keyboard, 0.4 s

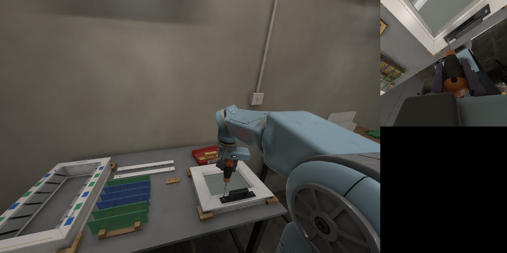R 130 337 386, 0 100 1, 98 0 -20, 31. Camera 558, 0 40 92, 100 0 0

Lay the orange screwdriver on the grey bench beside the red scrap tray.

> a31 r4 w47 i4 q3 l1 x31
